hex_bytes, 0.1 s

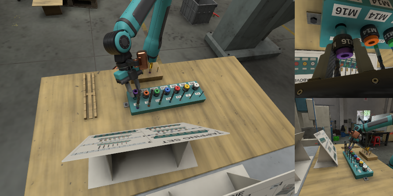R 4 551 400, 36 84 -41, 74 1 67, 31. Camera 627, 9 83 56, 99 -11 0

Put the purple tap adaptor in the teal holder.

816801819800800800FFF
